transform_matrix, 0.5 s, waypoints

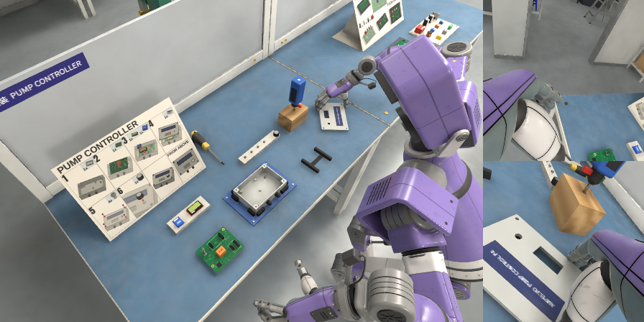R 434 -374 13, 1 4 -100, 77 64 3, 96, tips 15 -14 122, 19 110 122, 5 108 125, -12 108 120. L 275 499 318, 67 -33 -66, -28 -94 18, 96, tips 15 12 123, 21 -106 124, 4 -106 125, -13 -107 122. Base. Camera 236 699 1006, 32 -51 -80, -86 -51 -2
right matrix: -0.639 0.769 0.013 0.434 0.769 0.639 0.037 -0.374 0.020 0.033 -0.999 0.013; gripper: 0.096; thumb: 0.015 -0.014 0.122; index: 0.019 0.110 0.122; middle: 0.005 0.108 0.125; ring: -0.012 0.108 0.120
left matrix: 0.685 -0.283 0.672 0.275 -0.065 -0.942 -0.330 0.499 0.726 0.182 -0.663 0.318; gripper: 0.096; thumb: 0.015 0.012 0.123; index: 0.021 -0.106 0.124; middle: 0.004 -0.106 0.125; ring: -0.013 -0.107 0.122
base: 0.000 0.000 0.000

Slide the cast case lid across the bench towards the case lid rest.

right matrix: -0.939 0.344 -0.016 0.413 0.344 0.938 0.036 -0.339 0.028 0.028 -0.999 0.011; gripper: 0.095; thumb: 0.013 -0.010 0.123; index: 0.022 0.100 0.126; middle: 0.004 0.107 0.125; ring: -0.012 0.108 0.121
left matrix: 0.684 -0.283 0.672 0.275 -0.065 -0.942 -0.330 0.499 0.726 0.182 -0.663 0.318
